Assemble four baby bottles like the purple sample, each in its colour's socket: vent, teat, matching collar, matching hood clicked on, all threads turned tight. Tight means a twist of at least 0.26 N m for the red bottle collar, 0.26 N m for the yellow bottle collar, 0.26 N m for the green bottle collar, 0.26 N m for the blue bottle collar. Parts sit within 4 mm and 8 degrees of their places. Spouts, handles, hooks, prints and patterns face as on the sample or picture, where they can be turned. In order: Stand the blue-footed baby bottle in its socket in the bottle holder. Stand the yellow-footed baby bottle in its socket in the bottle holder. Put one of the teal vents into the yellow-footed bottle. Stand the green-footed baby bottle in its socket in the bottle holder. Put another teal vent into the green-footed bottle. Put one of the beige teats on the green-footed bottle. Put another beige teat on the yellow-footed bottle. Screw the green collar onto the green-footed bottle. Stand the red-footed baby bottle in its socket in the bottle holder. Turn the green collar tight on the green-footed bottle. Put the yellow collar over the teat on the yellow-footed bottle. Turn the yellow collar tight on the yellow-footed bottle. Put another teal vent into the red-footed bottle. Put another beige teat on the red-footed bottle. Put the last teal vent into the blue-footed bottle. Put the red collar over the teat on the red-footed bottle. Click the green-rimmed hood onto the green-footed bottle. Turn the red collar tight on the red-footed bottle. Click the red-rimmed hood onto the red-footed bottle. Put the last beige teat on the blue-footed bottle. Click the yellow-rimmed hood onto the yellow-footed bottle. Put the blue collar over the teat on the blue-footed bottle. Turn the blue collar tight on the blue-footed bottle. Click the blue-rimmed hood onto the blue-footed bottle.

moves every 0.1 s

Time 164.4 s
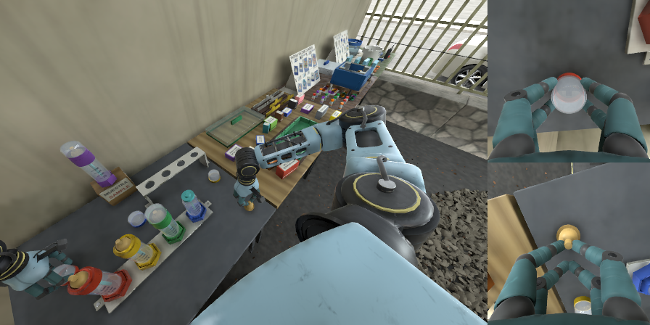C549 R500648330500600500420500440006t518489629i519511629m481505631r481495631e571566333 L360650268500600500568500427031t519524630i519476630m481475631r481526631e382570199

R474453496 L515445497500481500500
R463449494 L524438495500479500500t500489497i500520493m500520493r500479493
R456450493 L530437494500478500500t500487496i500522492m500522492r500476492
R451452492 L536438493500478499500t500486496i500525491m500525491r500474491
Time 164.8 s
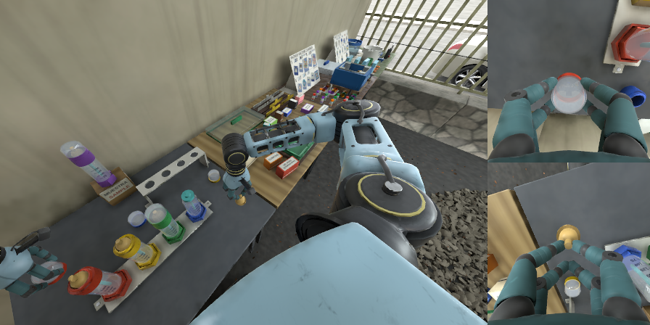C549 R490633329500600501420501440006t518489629i519511629m481505631r481495631e564563337 L366632267499600501582501443031t519524630i519477630m481475630r481526630e381564193

R448454492e449488515 L541441493499478499500
R446456491 L545443492499478499500
R445458491 L548446492499477499500m500524491
R444460491500500501500 L551449491499477499500
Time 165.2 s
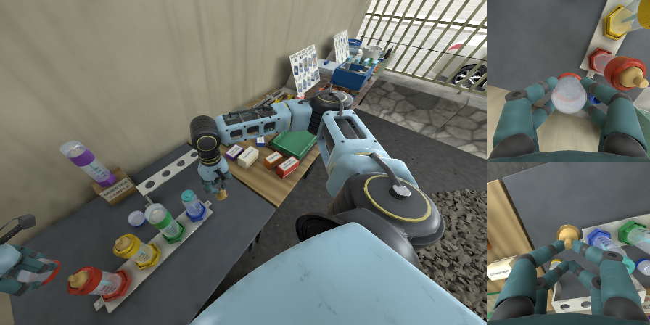C549 R473619327501600501420501440006t518489629i519511629m481505631r481495631e547560341 L379614265499600501594501465030t519524630i519477630m481476630r481525631e381559188

R444462491 L554454491499477499500
R446467491e461492500 L555465490499478499500e500487502
R451473492e449489494 L552478491500479499500
R461484493e461492493 L540492493500482499500
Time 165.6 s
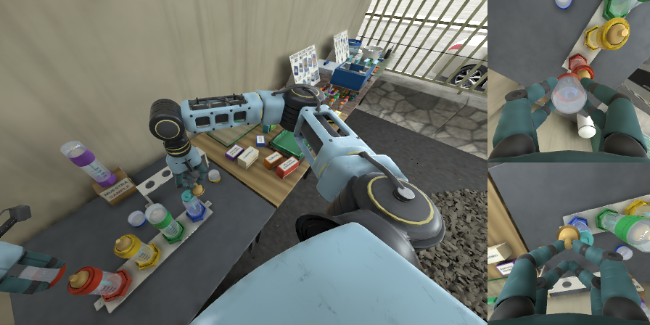C549 R457609324500600500420500440006t518489629i519511629m481505631r481495631e530556341 L393603263499600501599501486030t519524630i519477630m481476630r481525631e381555188

R473493495e472494494 L526504496500486499500
R485499497 L513507498
Lt500491497i500517494m500517494r500481494
Lt500491498i500516495m500516495r500482495
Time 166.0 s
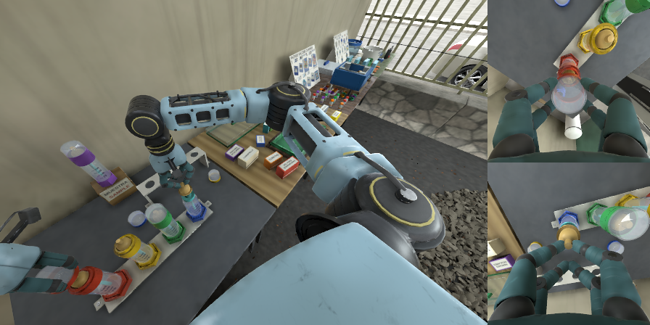C549 R448606323500600500420501440006t518489629i519511629m481505631r481495631e523555339 L402603262500600501600500501030t519524630i519477630m481476630r481525631e381555188

hold
hold
hold
R501509501500500501500 L500509500
